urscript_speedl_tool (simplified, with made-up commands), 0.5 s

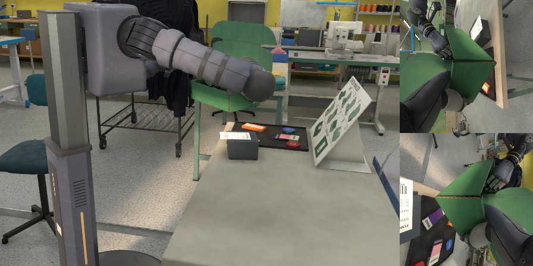R 208 407 1514, 57 75 35, -59 8 80, 7, tips 13 32 125, 18 53 125, 4 54 126, -13 54 122, -29 51 109. L 59 399 1709, 55 73 42, -61 1 79, 7, tips 13 -43 123, 21 -65 124, 4 -65 124, -12 -65 121, -27 -66 109. Base. Camera 591, 1 34 94, 100 -2 0

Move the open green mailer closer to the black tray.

right: speedl(in_tool([-0.001, 0.000, 0.000, 0.00, 0.00, 0.00]), a=5)
right: rq_move(255)
right: set_thumb([0.000, 0.000, 0.000])
right: set_index([0.000, 0.000, 0.000])
right: set_middle([0.000, 0.000, 0.000])
right: set_ring([0.000, 0.000, 0.000])
right: set_little([0.000, 0.000, 0.000])
left: speedl(in_tool([0.000, 0.001, 0.000, 0.00, 0.00, 0.00]), a=5)
left: rq_move(254)
left: set_thumb([0.000, 0.000, 0.000])
left: set_index([0.000, 0.000, 0.000])
left: set_middle([0.000, 0.000, 0.000])
left: set_ring([0.000, 0.000, 0.000])
left: set_little([-0.003, -0.001, 0.000])
set_base([0.016, 0.000, -0.073])
